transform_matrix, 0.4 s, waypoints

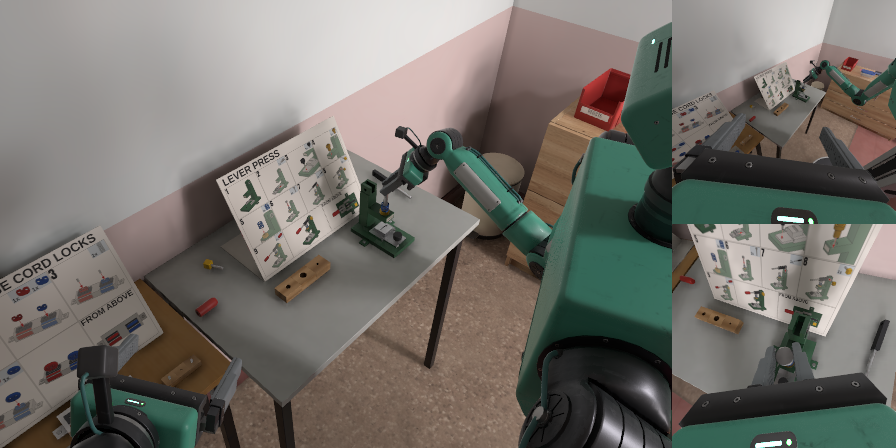R 554 -515 184, 62 13 -77, 21 -98 0, 25. L 500 330 570, 26 -88 -40, -97 -24 -10, 110. Base. Camera 207 560 1081, 31 -67 -68, -91 -42 1
right matrix: 0.752 0.212 0.624 0.554 0.164 -0.977 0.134 -0.515 0.639 0.001 -0.770 0.184; gripper: 0.025
left matrix: 0.009 -0.965 0.260 0.500 -0.407 -0.241 -0.881 0.330 0.913 -0.098 -0.395 0.570; gripper: 0.110
base: 0.000 0.000 0.000

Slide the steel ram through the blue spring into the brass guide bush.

right matrix: 0.752 0.212 0.624 0.554 0.163 -0.977 0.135 -0.514 0.639 0.001 -0.770 0.150; gripper: 0.016
